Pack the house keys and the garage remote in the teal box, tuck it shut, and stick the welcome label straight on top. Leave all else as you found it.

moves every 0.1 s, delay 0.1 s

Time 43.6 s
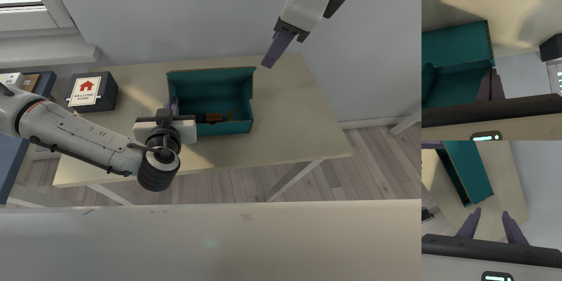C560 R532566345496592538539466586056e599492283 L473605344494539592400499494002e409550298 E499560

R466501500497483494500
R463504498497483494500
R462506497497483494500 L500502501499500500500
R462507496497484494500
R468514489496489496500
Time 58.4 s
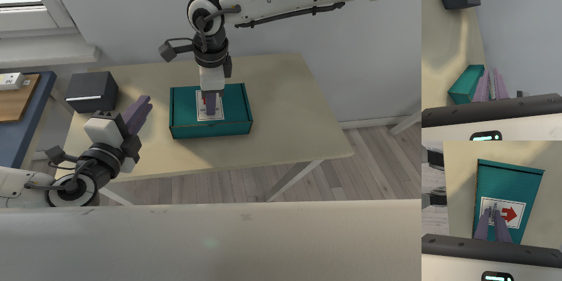C560 R500608338500600503493497600014e563513305 L459594333519525595498403526013e376550271 E499560

R539472496500500500540 L501500500500500500540
R546478495500500500537 L500500500500500500527
R548482495e542487483
R545484495e537490482 L500500500
R534487496e528495486
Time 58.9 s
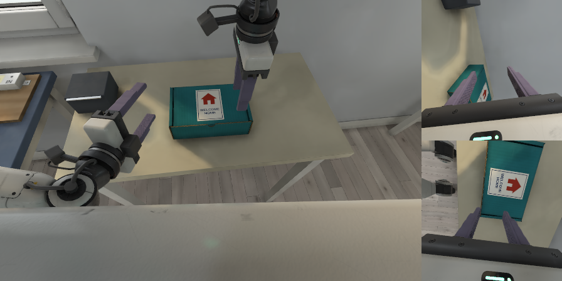C560 R521594336499600504493496600068e584504298 L459594333519525595498403526080e376550272 E499560

R523492498e518497490
R512496499
hold
hold
hold
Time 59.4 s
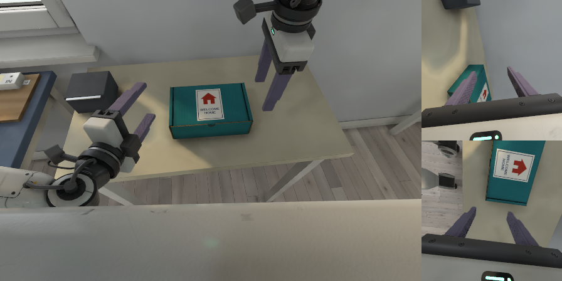C560 R532590334500600504493496600081e593502293 L459594333519525595498403526080e376549272 E499560

hold
hold
L500500499
hold
hold
hold
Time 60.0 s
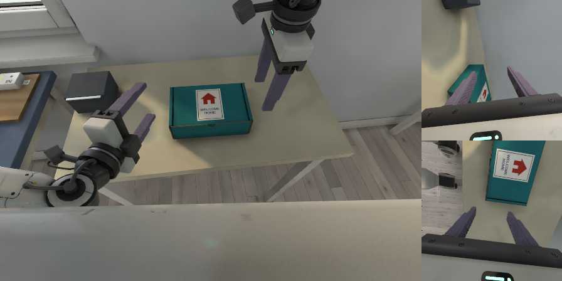C560 R532590334500600504493496600081e593502293 L459594333519525595498403526080e376550272 E499560

hold
hold
hold
hold
hold
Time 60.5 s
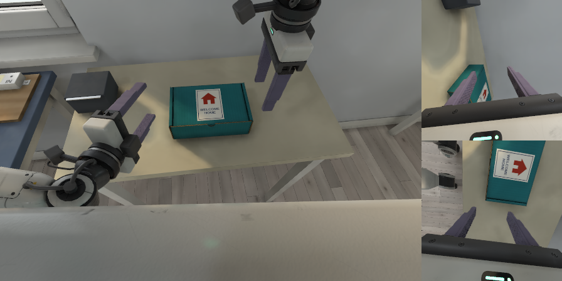C560 R532590334500600504493496600081e593502293 L459594333519525595498403526080e376550272 E499560

hold
hold
hold
hold
hold
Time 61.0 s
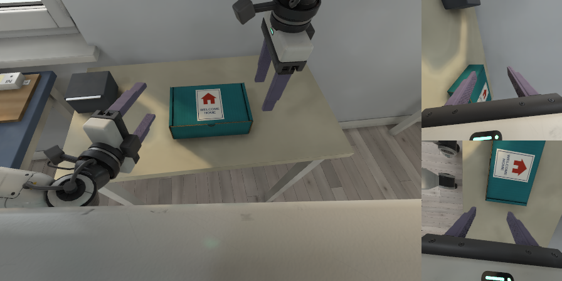C560 R532590334500600504493496600081e593502293 L459594333519525595498403526080e376550272 E499560

done
